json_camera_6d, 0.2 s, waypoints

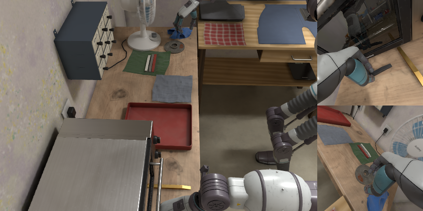R 161 -453 1654, 4 67 74, -92 31 -23, 47, tips 21 24 153, 30 92 155, 6 92 155. L 53 402 983, 4 68 73, 99 -14 7, 9, tips 21 -40 154, 30 -69 155, 6 -70 155. Base. Camera 1855, -4 -67 -74
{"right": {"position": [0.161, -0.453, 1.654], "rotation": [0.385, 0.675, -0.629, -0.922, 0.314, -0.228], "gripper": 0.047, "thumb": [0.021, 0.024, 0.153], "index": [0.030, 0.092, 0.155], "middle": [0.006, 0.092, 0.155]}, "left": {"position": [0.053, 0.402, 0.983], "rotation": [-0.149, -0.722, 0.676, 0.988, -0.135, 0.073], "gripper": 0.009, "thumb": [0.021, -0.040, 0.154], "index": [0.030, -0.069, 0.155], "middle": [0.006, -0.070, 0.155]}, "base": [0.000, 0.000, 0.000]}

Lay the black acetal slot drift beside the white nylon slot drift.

{"right": {"position": [0.161, -0.453, 1.654], "rotation": [0.385, 0.675, -0.629, -0.922, 0.313, -0.228], "gripper": 0.047, "thumb": [0.021, 0.024, 0.153], "index": [0.030, 0.092, 0.155], "middle": [0.006, 0.092, 0.155]}, "left": {"position": [0.076, 0.381, 0.980], "rotation": [-0.140, -0.724, 0.675, 0.989, -0.135, 0.061], "gripper": 0.000, "thumb": [0.023, -0.060, 0.148], "index": [0.029, -0.055, 0.150], "middle": [0.006, -0.063, 0.152]}, "base": [0.000, 0.000, 0.000]}
